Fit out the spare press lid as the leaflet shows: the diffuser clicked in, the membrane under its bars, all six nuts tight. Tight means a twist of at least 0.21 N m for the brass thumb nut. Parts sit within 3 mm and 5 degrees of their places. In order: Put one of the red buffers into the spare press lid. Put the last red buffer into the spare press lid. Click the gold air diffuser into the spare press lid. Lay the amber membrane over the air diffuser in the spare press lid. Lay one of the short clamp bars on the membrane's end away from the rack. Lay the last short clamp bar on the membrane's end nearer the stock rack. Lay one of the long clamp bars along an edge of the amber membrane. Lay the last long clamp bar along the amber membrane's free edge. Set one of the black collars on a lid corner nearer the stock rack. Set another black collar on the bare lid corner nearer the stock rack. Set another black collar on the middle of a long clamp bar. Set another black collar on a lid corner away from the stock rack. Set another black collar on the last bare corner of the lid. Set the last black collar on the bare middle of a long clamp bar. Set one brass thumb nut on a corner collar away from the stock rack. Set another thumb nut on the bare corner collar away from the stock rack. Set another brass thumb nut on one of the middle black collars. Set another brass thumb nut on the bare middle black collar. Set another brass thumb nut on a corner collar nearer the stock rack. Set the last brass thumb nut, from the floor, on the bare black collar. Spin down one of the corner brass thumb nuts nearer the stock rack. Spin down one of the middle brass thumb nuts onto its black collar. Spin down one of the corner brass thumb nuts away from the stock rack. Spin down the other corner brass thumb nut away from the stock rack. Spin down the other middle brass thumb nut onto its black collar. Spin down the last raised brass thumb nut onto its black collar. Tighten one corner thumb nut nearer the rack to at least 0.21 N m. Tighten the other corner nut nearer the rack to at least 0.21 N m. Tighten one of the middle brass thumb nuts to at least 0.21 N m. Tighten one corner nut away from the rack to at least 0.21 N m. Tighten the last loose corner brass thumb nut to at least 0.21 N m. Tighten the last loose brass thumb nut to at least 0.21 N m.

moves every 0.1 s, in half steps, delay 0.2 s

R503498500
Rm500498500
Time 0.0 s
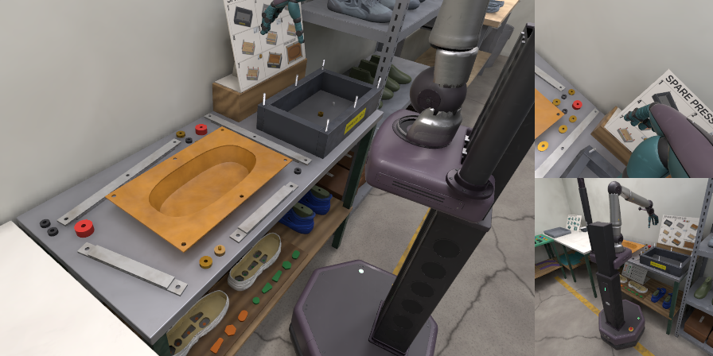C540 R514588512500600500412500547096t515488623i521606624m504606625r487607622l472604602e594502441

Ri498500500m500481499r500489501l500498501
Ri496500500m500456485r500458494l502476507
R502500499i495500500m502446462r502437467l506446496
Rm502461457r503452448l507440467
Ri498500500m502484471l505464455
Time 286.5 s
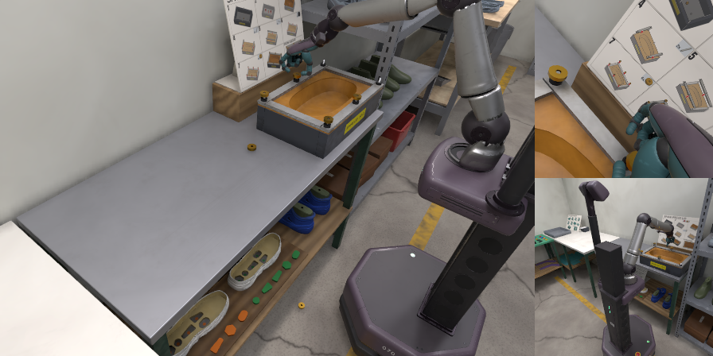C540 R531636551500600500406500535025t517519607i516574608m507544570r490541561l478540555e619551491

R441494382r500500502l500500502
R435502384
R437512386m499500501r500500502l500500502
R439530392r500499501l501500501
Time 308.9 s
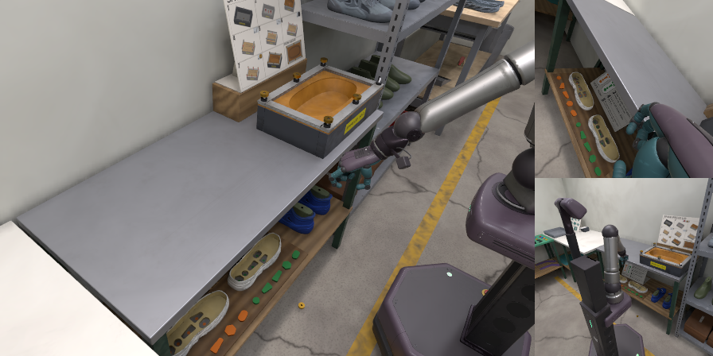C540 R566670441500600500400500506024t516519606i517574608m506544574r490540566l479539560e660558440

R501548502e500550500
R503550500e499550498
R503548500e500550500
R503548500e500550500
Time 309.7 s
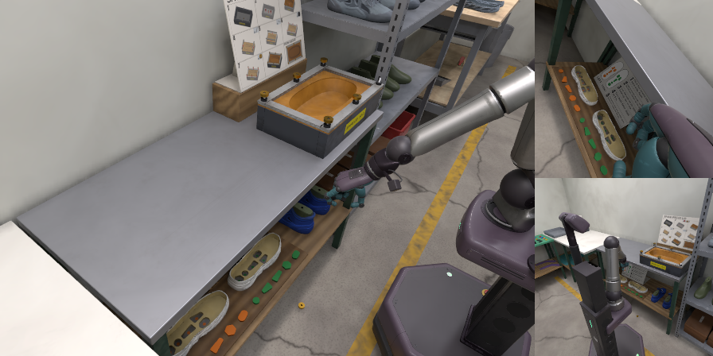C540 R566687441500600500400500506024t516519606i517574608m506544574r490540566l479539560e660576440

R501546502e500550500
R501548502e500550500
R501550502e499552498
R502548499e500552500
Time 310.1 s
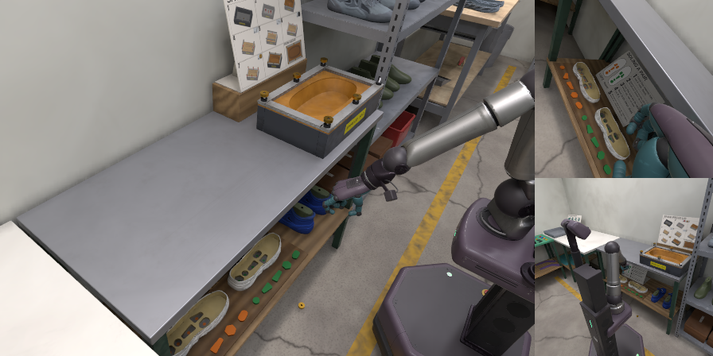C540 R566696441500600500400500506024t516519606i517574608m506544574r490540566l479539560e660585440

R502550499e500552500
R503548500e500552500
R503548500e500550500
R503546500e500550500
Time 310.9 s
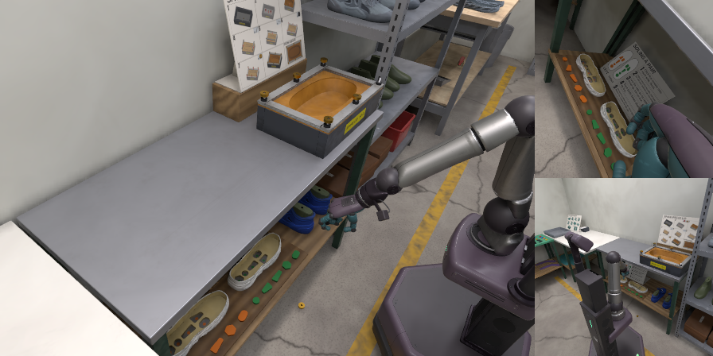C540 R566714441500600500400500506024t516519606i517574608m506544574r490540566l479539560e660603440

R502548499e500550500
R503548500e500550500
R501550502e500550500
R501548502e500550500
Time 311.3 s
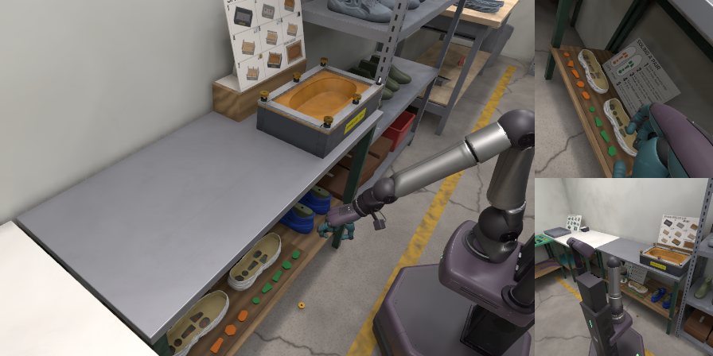C540 R566723441500600500400500506024t516519606i517574608m506544574r490540566l479539560e660612440

R501550502e500550500
R503550500e500550500
R503550500e500550500
R502546499e502550499
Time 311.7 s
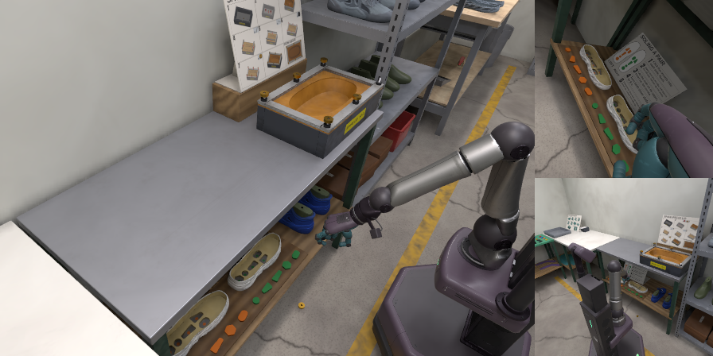C540 R566732441500600500400500506024t516519606i517574608m506544574r490540566l479539560e660621440

R502548499e502550499
R500546500e502550499
R501548502e500550500
R501542502e503548500
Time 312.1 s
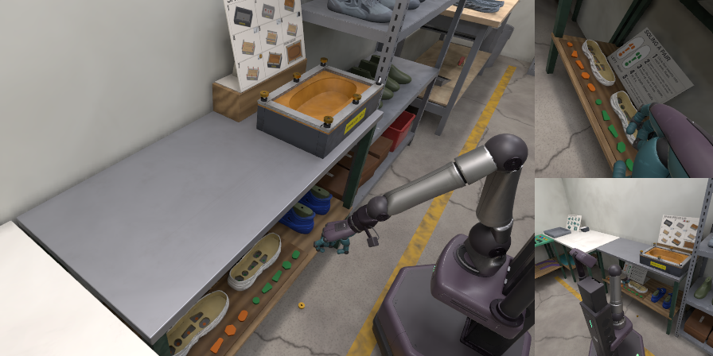C540 R566741441500600500400500506024t516519606i517574608m506544574r490540566l479539560e660630440

R503536500e507546499
R503528500e507540499
R502522499e504528499
R500514500e500518500
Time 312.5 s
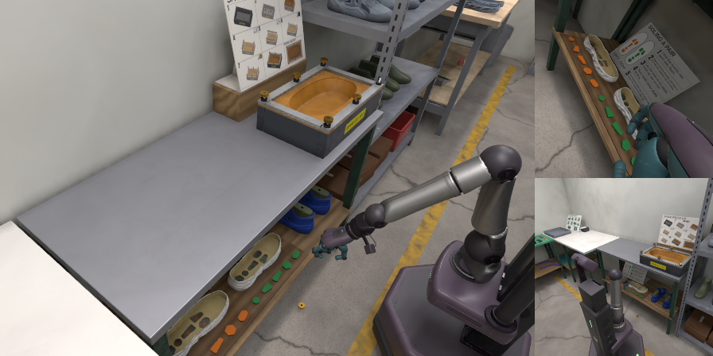C540 R566748441500600500400500506024t516519606i517574608m506544574r490540566l479539560e661638440

hold
hold
hold
R507530505
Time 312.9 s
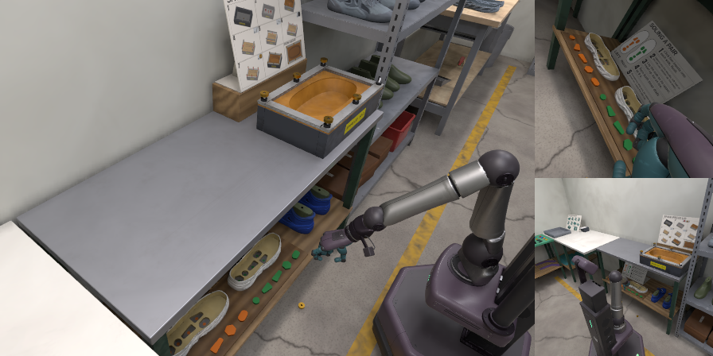C540 R566751441500600500400500506024t516519606i517574608m506544574r490540566l479539560e661642440

R509562511500502500500
R514598517500504500500
R514616520500506500500
R517628523500506500500
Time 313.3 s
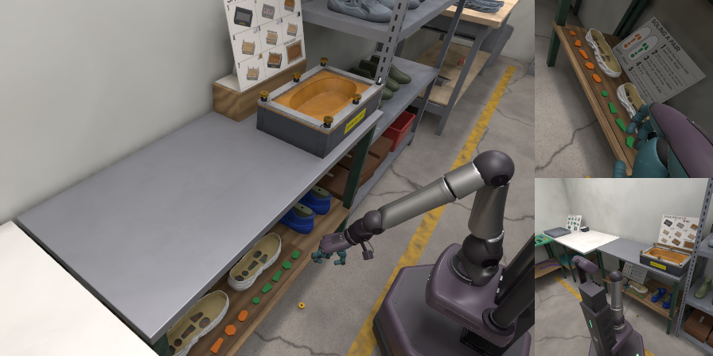C540 R567757442500600500400500506024t516519606i517574608m506544574r490540566l479539560e659643440

R517632523500506500500
R517632523500506503500
R518632521500506503500
R517632523501506502500
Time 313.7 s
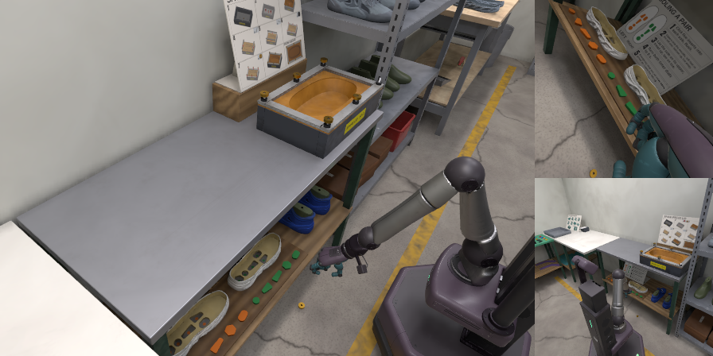C540 R569780446501600500400501510024t516519606i517574608m506544574r490540566l479539560e643651442

R515632524500506500500
R511632528500506500500
R508630530498508501500
R504630533500508500500
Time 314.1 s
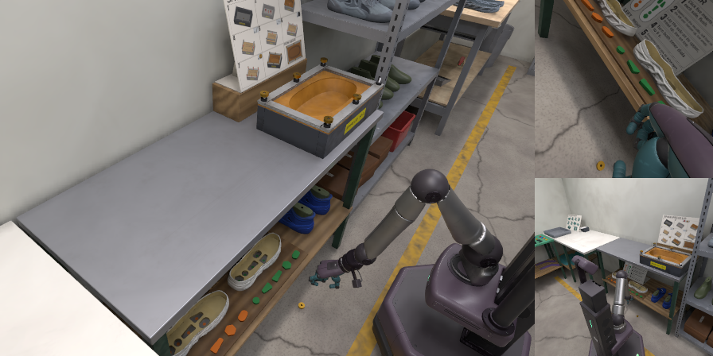C540 R572804450500600500401500513024t516519606i517574608m506544574r490540566l479539560e625665445

R503628537501508502500
R497626542501508502500
R491624545501508502500
R480622551500508500500
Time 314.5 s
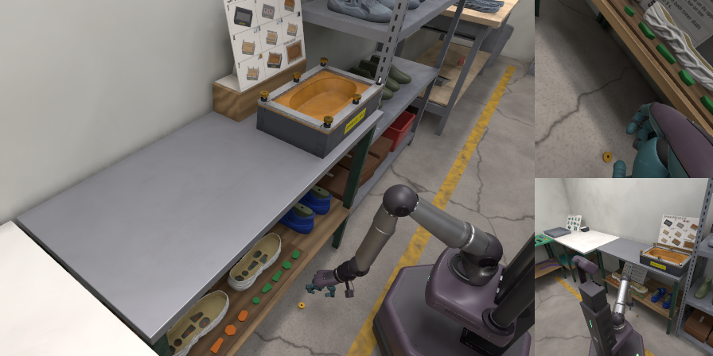C540 R573827456501600500402501518024t516519606i517574608m506544574r490540566l479539560e612685450

R473618555498508501500
R467612560
R464604560501506502500
R466586553501506502500
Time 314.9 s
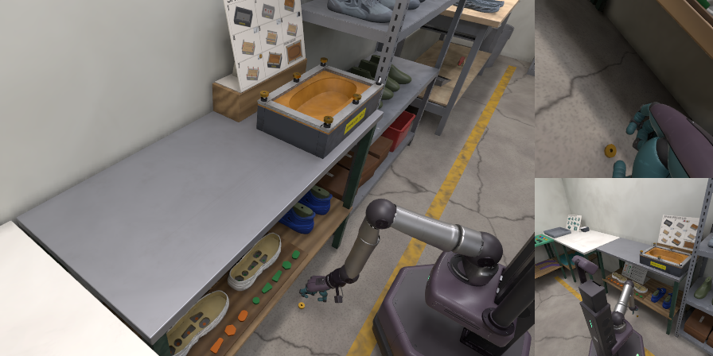C540 R569849465501600500403501523024t516519606i517574608m506544574r490540566l479539560e605707457

R473566542
R484538524
R493518511
hold
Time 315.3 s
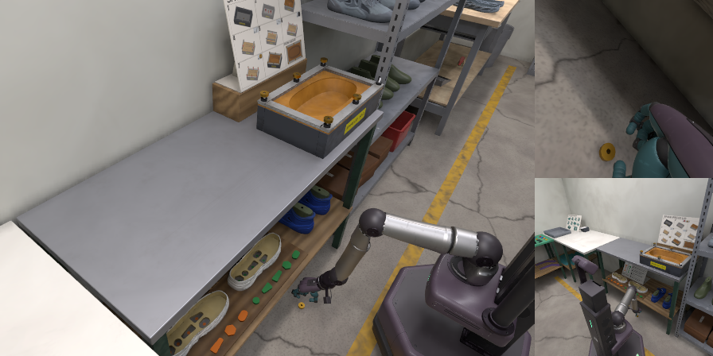C540 R563864474500600500403500526024t516519606i517574608m506544574r490540566l479539560e605725464

hold
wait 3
R498498501
R497496500
hold
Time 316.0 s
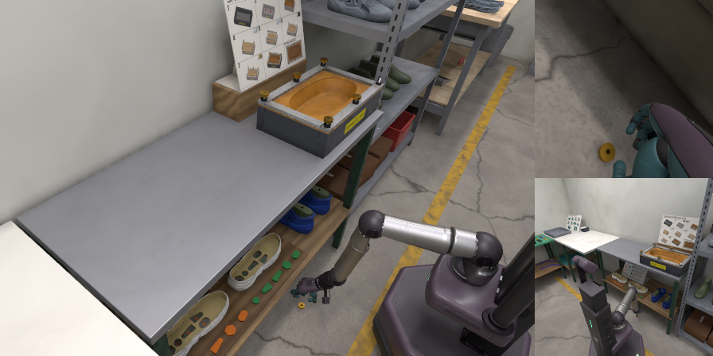C540 R563866474500600500403500526024t516519606i517574608m506544574r490540566l479539560e605727464

hold
hold
R500514500500492500500
R500530500500482500500
R500550500500476500500
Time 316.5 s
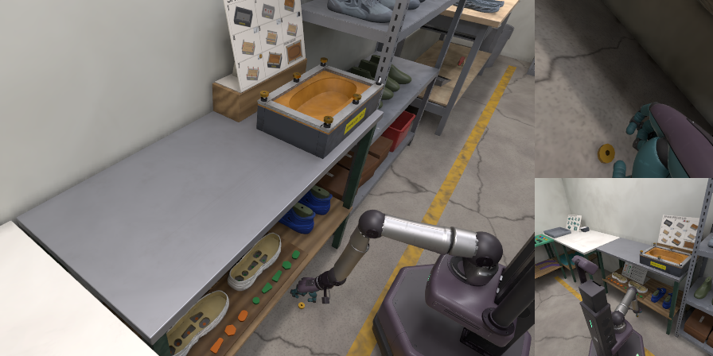C540 R562865474500600500403500526024t516519606i517574608m506544574r490540566l479539560e605727464

R498560501500474500500t500504500i500495500
R500560500500480500500
R501550502i501495500
R501532502t501503500i501495500
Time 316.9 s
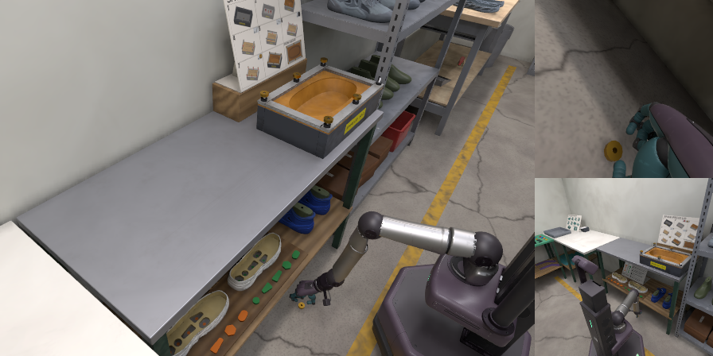C540 R562873474500600500401500513023t516520606i516573608m506544574r490540566l479539560e607735469

Ri501495500
Rt500503500i500495500
Ri500501500
Rt500501499i500498499r500500499l500500499
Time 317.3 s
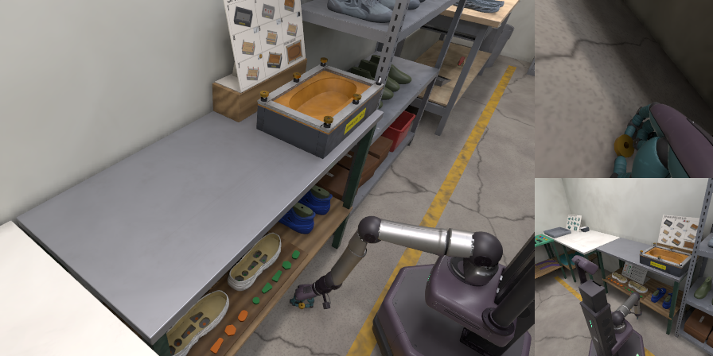C540 R562880475501600500400501509015t517525606i518566608m506544574r490540566l479539560e609742472

Rt500502499i501496498m500500497r500500497l501500497
hold
R500494500t501503499i501495498m500500497r500500497l501501497
R500472500t500503499m500500497r500500497
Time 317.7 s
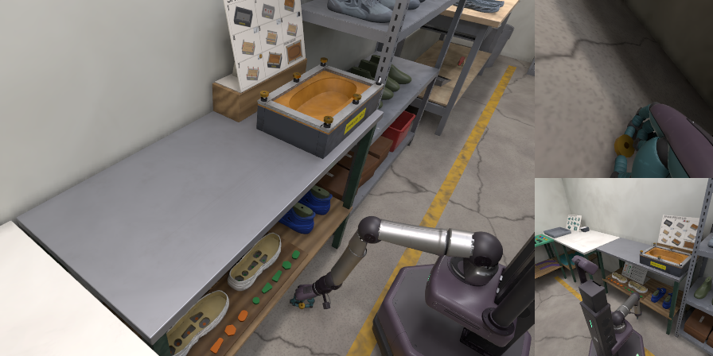C540 R562880475500600500400500509013t517526606i518565608m507544572r490540564l479539558e609742472

R500446497m500500497r500500497l500500498
R505420490m500500497r500500497l500500498
R514406480500504500500e481402472
R525394465500508500500m500500497r500501498l500501498
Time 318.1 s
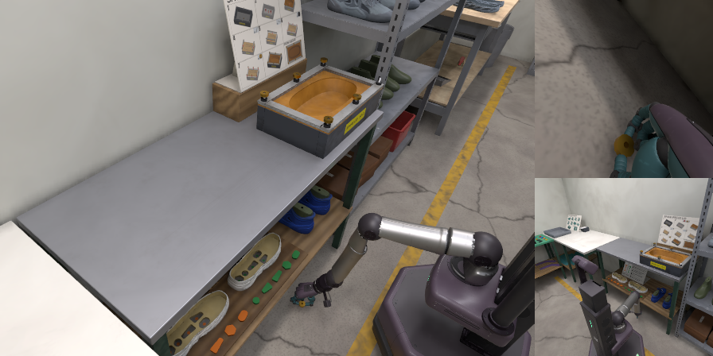C540 R562874474500600500400500509013t517527607i518565608m507544568r490540560l479540555e608738472

R535390452500512500500
R539386443500514500500
R539384443500514500500m500501499r500501499l500501499
R533380446
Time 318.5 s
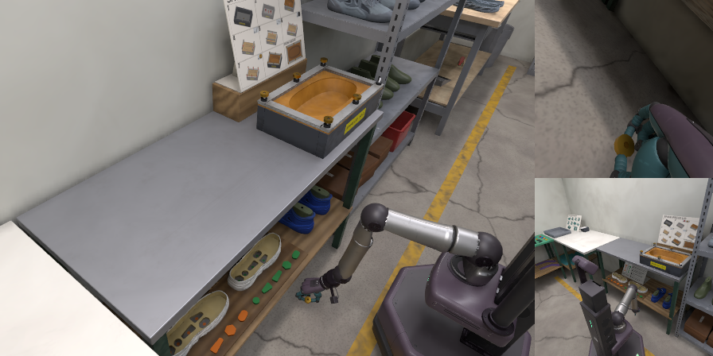C540 R567856468500600500401500514012t517527607i518565608m507544565r490541558l478541553e605720465

R525378450499506498500
R515376453499500498500
R508374457499496498500
R503372463500492500500
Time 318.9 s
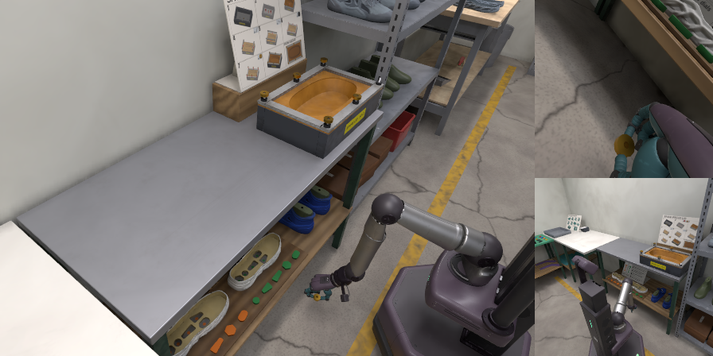C540 R572835458500600500402500519013t517527607i518565608m507545564r490541557l478541552e607699454

R500370469500492500500
R498368473
R496366477499494498500
R496366483
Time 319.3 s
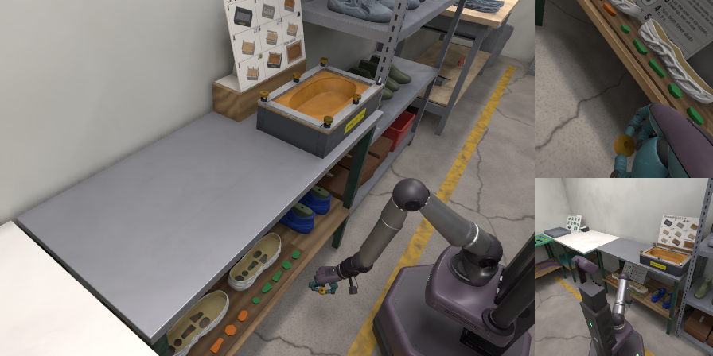C540 R572812452499600500401499515013t517527607i518565608m507545564r490541557l478542552e616677448

R494366487
R495366488500498500500
R495364491500498500500
R495364491500498500500
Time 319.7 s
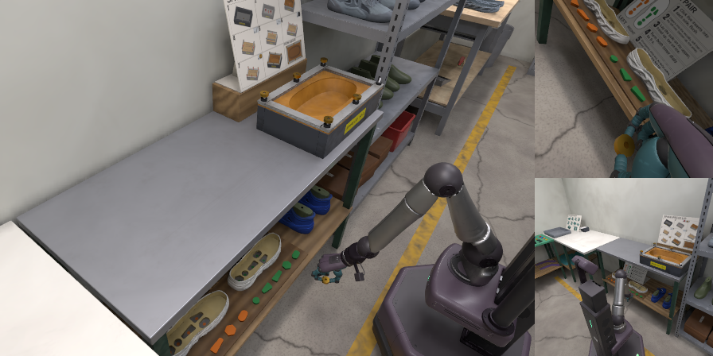C540 R572789449500600500401500513013t517527607i518565608m507545564r490541557l478542552e633659445

R494366492500498500500
R494366492500498500500
R494366492
R495368491500498500500
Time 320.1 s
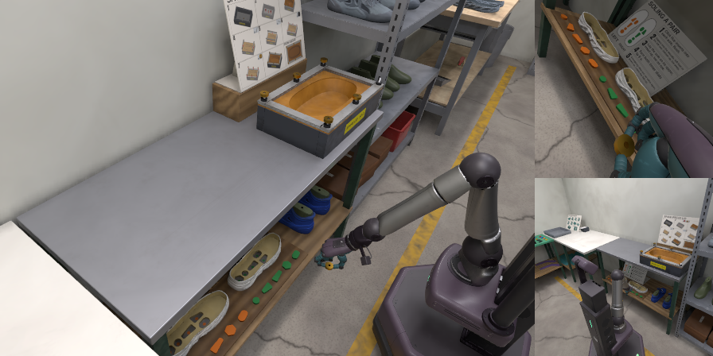C540 R570765447500600500401500512013t517527607i518565608m507545564r490541557l478542552e652646441

R495372491
R496390493500498500500
R499414496
R500448497
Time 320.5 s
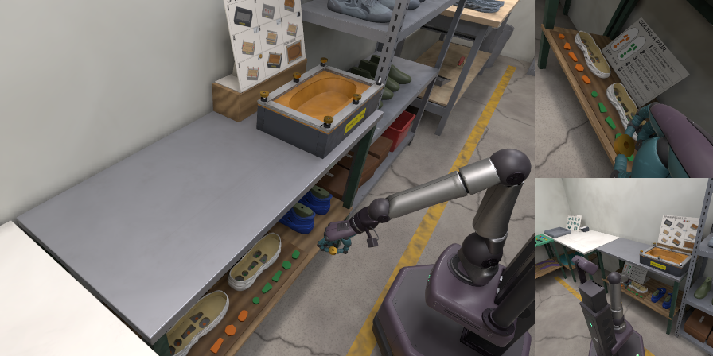C540 R569742446500600500401500511013t517527607i518565608m507545564r490541557l478542552e668641439

hold
hold
hold
R500498500
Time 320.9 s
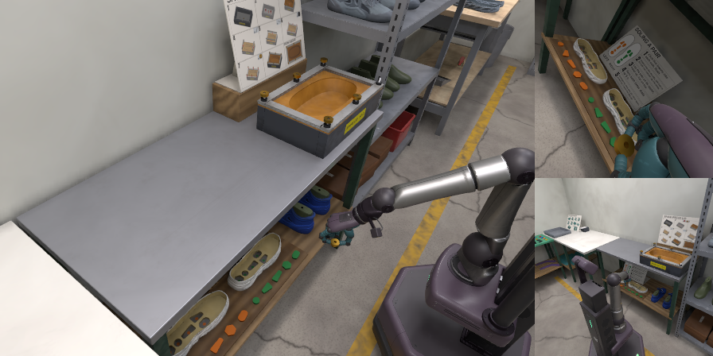C540 R569734445500600500401500511013t517527607i518565608m507545564r490541557l478542552e674639439

R500494500
R500488500e498488501
R503480500e498480501
R503474500e498472501
R503468500e498466501
R501458502e497460500
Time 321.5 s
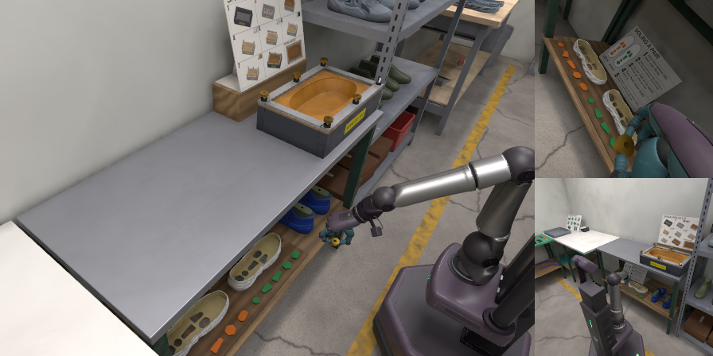C540 R569732445500600500401500511013t517527607i518565608m507545564r490541557l478542552e674638439

R501450502e500452500
R501444502e500450500
R503438500e503448500
R502436499e503448500
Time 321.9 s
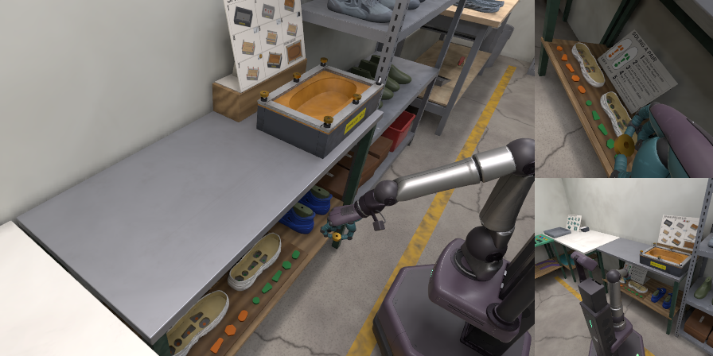C540 R569725445500600500401500511013t517527607i518565608m507545564r490541557l478542552e674631439

R500438500e503448500
R500444500e500450500
R501448502e500450500
R503448500e500450500
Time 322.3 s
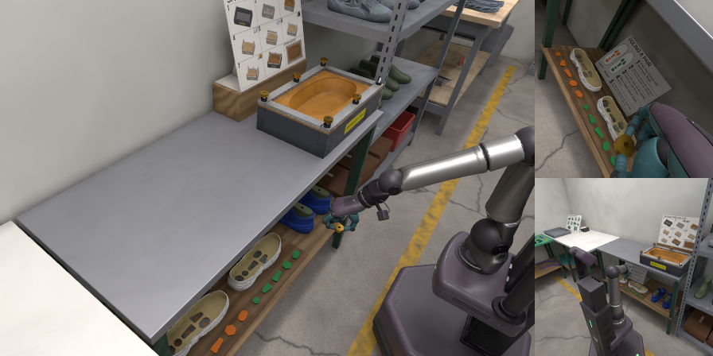C540 R569714445500600500401500511013t517527607i518565608m507545564r490541557l478542552e675621439

R503450500e497450500
R503450500e498450501
R503448500e500450500
R503448500e500450500
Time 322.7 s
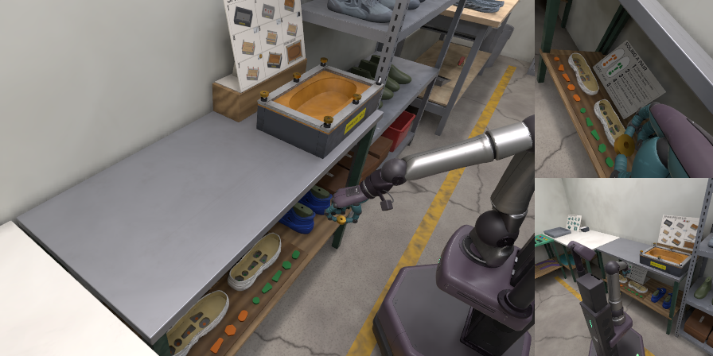C540 R569705445500600500401500511013t517527607i518565608m507545564r490541557l478542552e675613439

R503448500e499450498
R501448502e499450498
R501448502e498450501
R501448502e498450501
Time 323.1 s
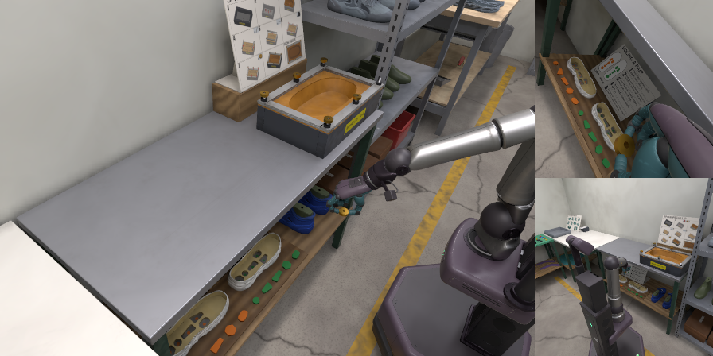C540 R569697445500600500401500511013t517527607i518565608m507545564r490541557l478542552e675604439

R503450500t500502498i500495499r500501500e498450501
R503446500e500450500
R503446500e500450500
R500446500e499450498
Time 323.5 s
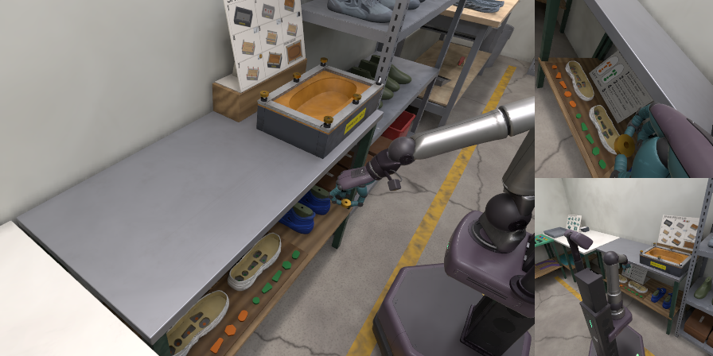C540 R569688445500600500401500511013t517527607i517565608m507545564r490542557l478542552e675595439

R502450499e497450500
R503450500e497450500
R503448500e500448500
R501446502e500448500
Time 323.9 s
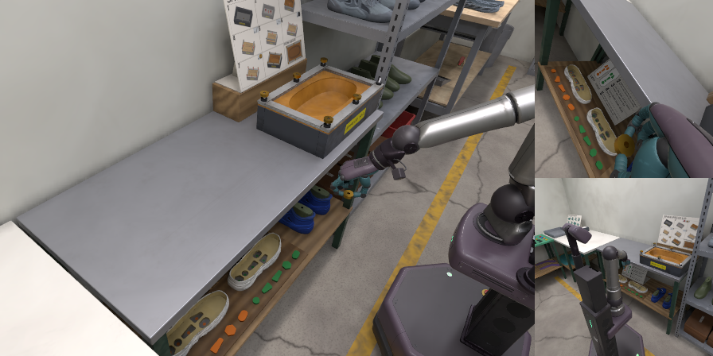C540 R569679445500600500401500511013t517527606i517566608m507545564r490542557l478542552e675586439

R501446502e500448500
R501444502e500448500
R503448500e500448500
R503448500e500448500
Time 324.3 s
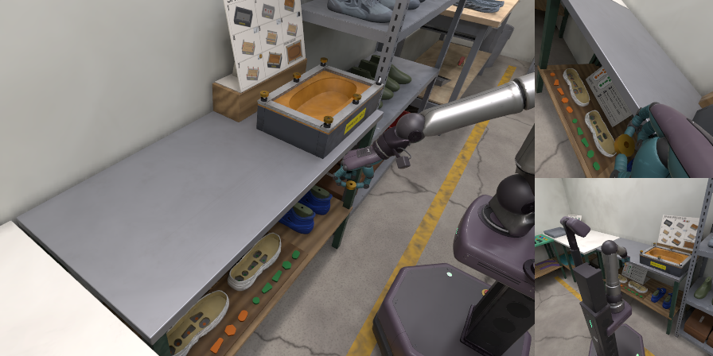C540 R569670445500600500401500511013t517527606i517566608m507545564r490542557l478542552e675577439

R503448500e500448500
R503444500e500448500
R503446500e500448500
R503446500e500448500
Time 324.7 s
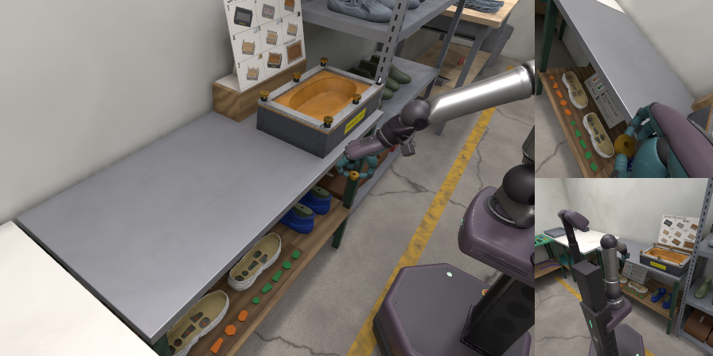C540 R569660445500600500401500511013t517527606i517566608m507545564r490542557l478542552e675567439

R503446500e498448501
R501446502e500448500
R501448502e497450500
R503448500e499450498
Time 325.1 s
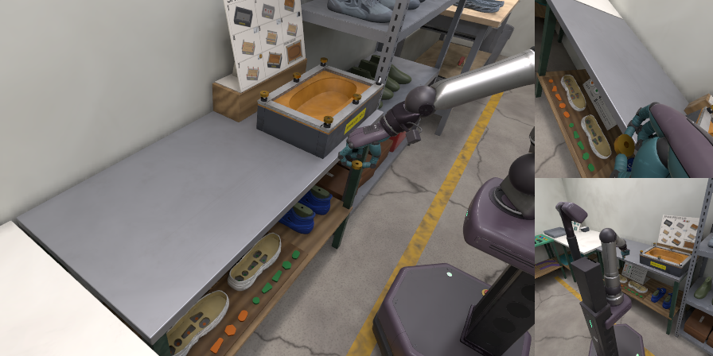C540 R569651445500600500401500511013t517527606i517566608m507545564r490542557l478542552e675558439

R503448500e500450500
R503448500e500450500
R503454500e496450501
R503462500e492452499
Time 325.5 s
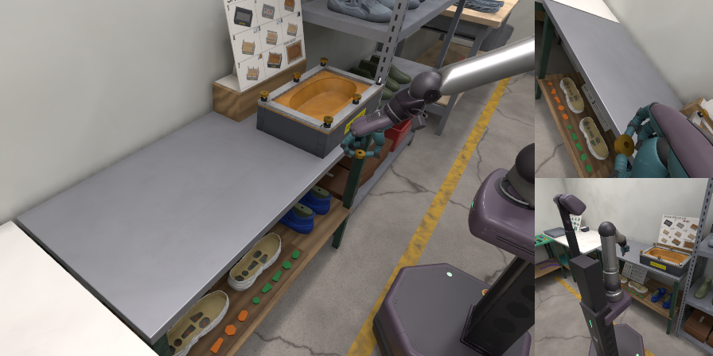C540 R569642445500600500401500511013t517527606i517566608m507545564r490542557l478542552e675549439

R503470500e494462500
R501478502e497476500
R503486500e500488500
hold
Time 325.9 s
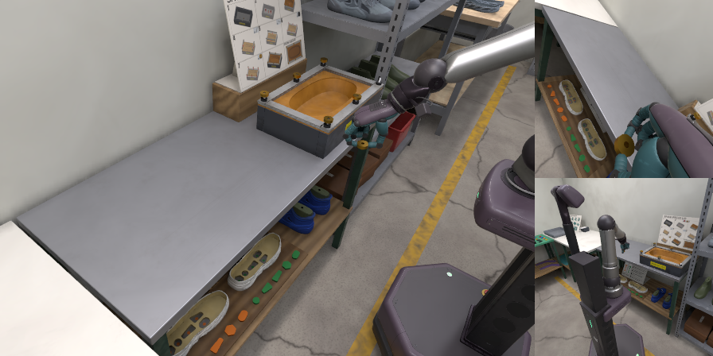C540 R569635445500600500401500511013t517527606i517566608m507545564r490542557l478542552e674541439

Rt499501499i501494497
hold
hold
B504500500
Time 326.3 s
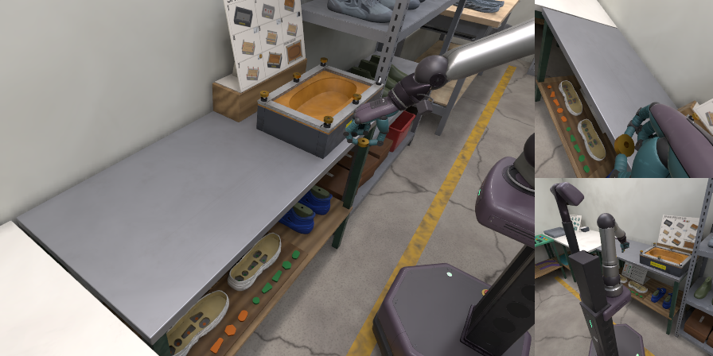C540 R569634445500600500401500511013t517527606i517565608m507545564r490542557l478542552e674539439

B515500500
R500498503 B529500500
B543500500
B552500500
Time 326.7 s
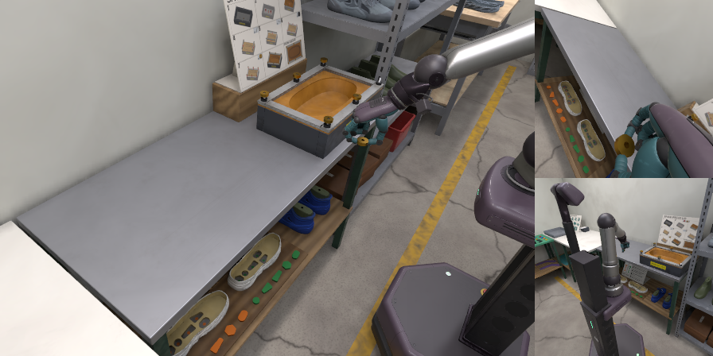C540 R567633446499600500401499511013t517527606i517565608m507545564r490542557l478542552e672539441

B556500500
B555500500
B550500500
B540500500
